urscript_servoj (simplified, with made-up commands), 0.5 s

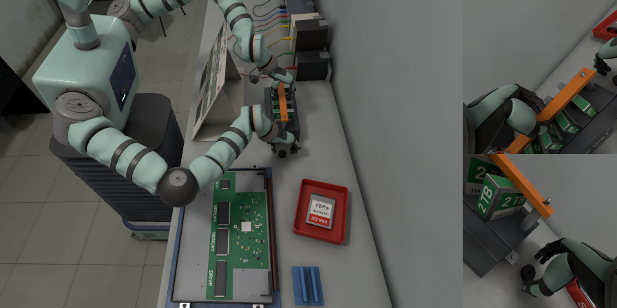R joints 74 48 -67 93 65 -79 89, 614 -134 9, 0 1 -100, 100 2 0, 44, tips 13 11 105, 21 67 106, 5 68 105. L joints 116 38 -107 86 90 -63 101, 617 33 98, -2 -1 -100, -100 1 2, 18, tips 13 -23 104, 20 -54 105, 5 -53 105. Torso joints 193. Base. Camera 532 -664 743, -10 58 -81, 99 4 -9
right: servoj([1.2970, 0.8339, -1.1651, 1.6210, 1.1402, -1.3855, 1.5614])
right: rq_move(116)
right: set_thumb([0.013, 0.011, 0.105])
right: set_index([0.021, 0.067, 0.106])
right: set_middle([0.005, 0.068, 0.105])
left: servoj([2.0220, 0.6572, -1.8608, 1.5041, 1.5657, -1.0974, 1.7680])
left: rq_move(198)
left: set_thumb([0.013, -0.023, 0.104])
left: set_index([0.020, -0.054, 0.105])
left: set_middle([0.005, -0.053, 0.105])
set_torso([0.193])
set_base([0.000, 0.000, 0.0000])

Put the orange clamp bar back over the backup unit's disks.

right: servoj([1.2972, 0.8344, -1.1649, 1.6221, 1.1404, -1.3861, 1.5621])
right: rq_move(115)
left: rq_move(166)
left: set_thumb([0.013, -0.017, 0.104])
left: set_index([0.020, -0.060, 0.105])
left: set_middle([0.005, -0.059, 0.105])
set_base([0.000, 0.000, 0.0003])
